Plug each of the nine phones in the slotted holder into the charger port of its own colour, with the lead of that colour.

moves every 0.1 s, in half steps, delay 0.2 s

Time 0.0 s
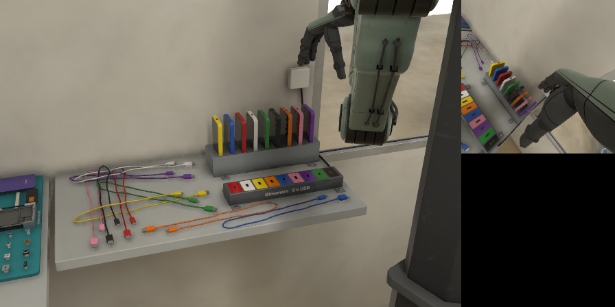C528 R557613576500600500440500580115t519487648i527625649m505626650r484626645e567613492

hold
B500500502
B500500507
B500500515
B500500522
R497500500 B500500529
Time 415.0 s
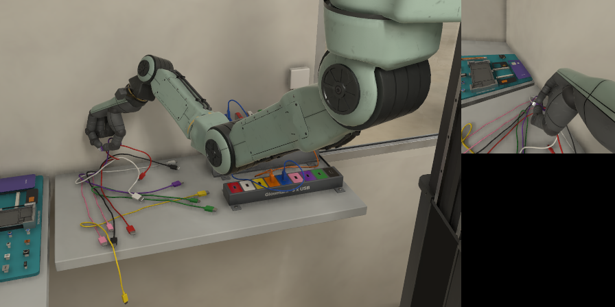C528 R415661552480594473419499558000t521542631i525565630m508554576r487552567e502624484

hold
R500500500500500500500
hold
hold
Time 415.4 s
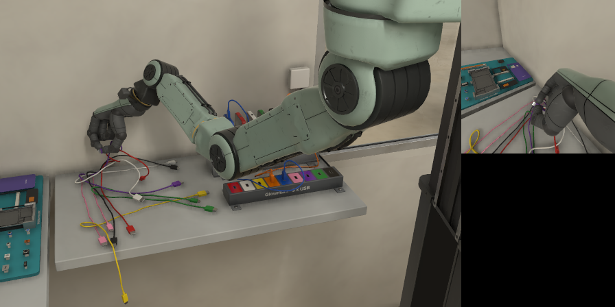C528 R415662550475591468421500562000t521542631i525565630m508554576r487552567e503626483

hold
hold
hold
hold
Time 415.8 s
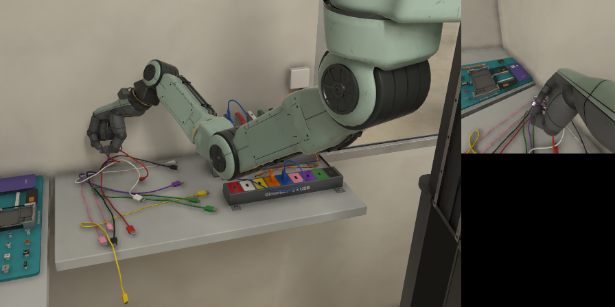C528 R415662550475591468421500562000t521542631i525565630m508554576r487552567e503626483

hold
hold
hold
R500504500497504500500
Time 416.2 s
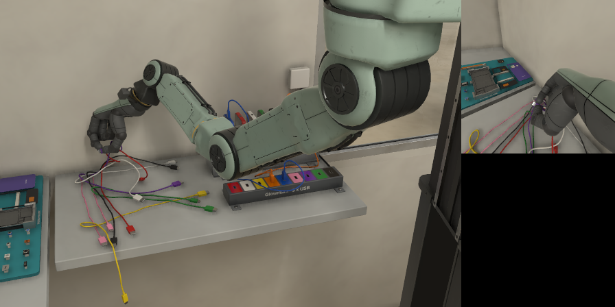C528 R415662550475591468421500562000t521542631i525565630m508554576r487552567e503626483

R501508499495508503500
R503516497490512505500
R504524498488516505500
R505532497483522507500
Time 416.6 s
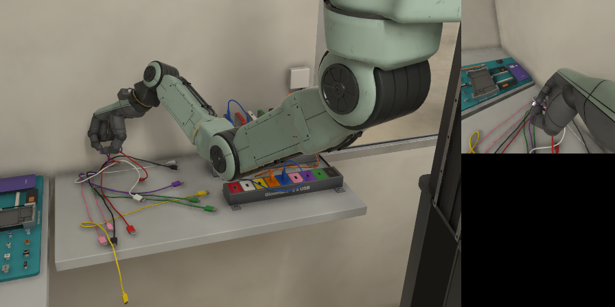C528 R415662550473590467423501564000t521542631i525565630m508554576r487552567e504627483

R507538495481526510500
R505542494477528511500
R504544493477530511500
R504542493479526511500
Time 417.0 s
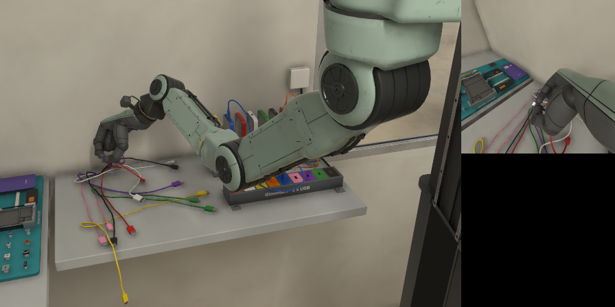C528 R416669549462584461434505575000t521542631i525565630m508554576r487552567e507632480

R502540489482522511500
R498536487488520508500
R495532488492516506500
R492526485493510505500
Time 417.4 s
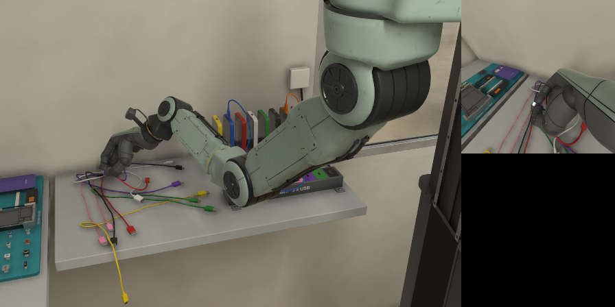C528 R416678547447573457450514585000t521542631i525565630m508554576r487552567e510638475

R489520482495506503500
R485512481
R482508478
R480504477
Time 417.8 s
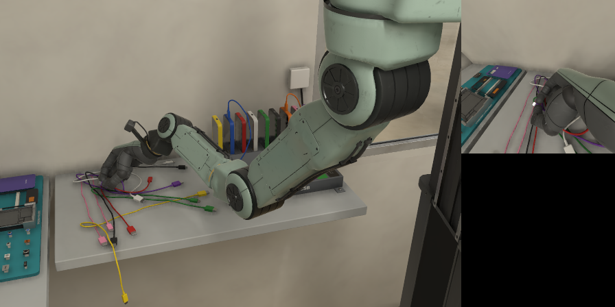C528 R414684544441569458457517589000t521542631i525565630m508554576r487552567e511642471

R480502477500498500500
R479502479500496500500
R477502477500496500500
R479500479500496500500
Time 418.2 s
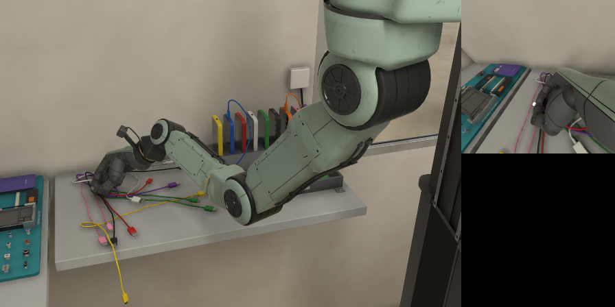C528 R409685539441569458457517588000t521542631i525565630m508554576r487552567e510643468

R482500481
R485500484500498500500
R489500488500498500500
R494500492500498500500
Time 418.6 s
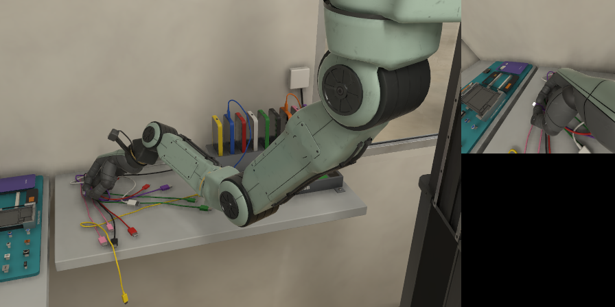C528 R405685535442569456454517587000t521542631i525565630m508554576r487552567e508643467

R494500495
hold
hold
hold
